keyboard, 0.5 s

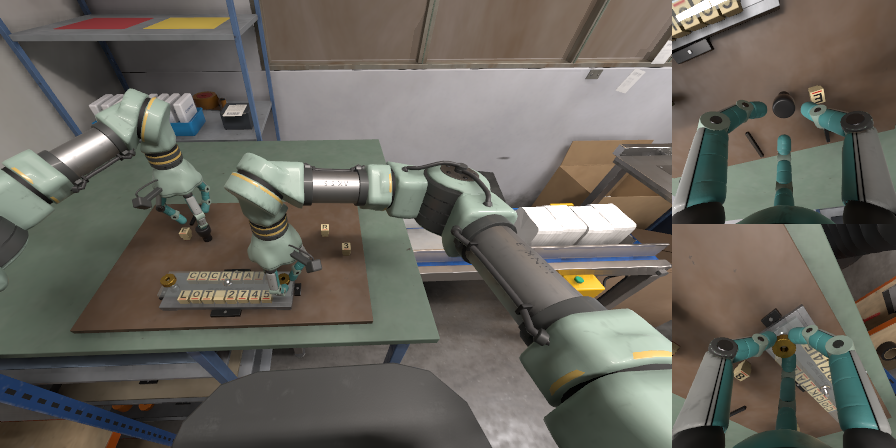R -107 467 306, 0 100 0, -91 0 -42, 21, tips 0 -18 145, 18 4 145, -12 14 146. L -332 437 459, 0 100 0, -97 0 -23, 45, tips 0 31 147, 27 -15 147, -27 -15 146. Base. Head -3 45. Camera 1433, 0 71 71, 100 0 0

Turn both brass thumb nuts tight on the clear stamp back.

R> e1 x15 thumb 1 0 0 index -3 5 0 middle -3 -7 -2 L> f5
